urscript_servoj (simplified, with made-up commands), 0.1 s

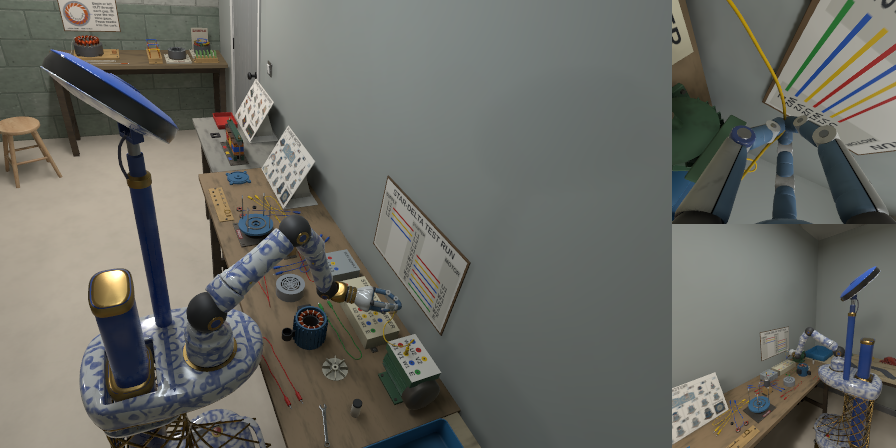R joints -16 51 -5 110 47 -70 -12, 690 -38 195, 85 -51 -7, 6 -3 100, 0, tips 0 -5 147, 6 3 147, -4 4 148. Torso joints 585. Base. Camera -32 -887 1302, 37 72 -59, 92 -38 11
servoj([-0.2860, 0.8985, -0.0854, 1.9138, 0.8269, -1.2229, -0.2043])
rq_move(255)
set_thumb([0.000, -0.005, 0.147])
set_index([0.006, 0.003, 0.147])
set_middle([-0.004, 0.004, 0.148])
set_torso([0.585])
set_base([0.000, 0.000, 0.0000])

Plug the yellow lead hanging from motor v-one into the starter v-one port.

servoj([-0.2959, 0.9163, -0.0854, 1.8991, 0.8448, -1.2571, -0.1962])
rq_move(169)
set_thumb([0.000, 0.025, 0.126])
set_index([-0.028, -0.017, 0.114])
set_middle([0.033, -0.019, 0.112])
set_base([0.000, 0.000, 0.0001])
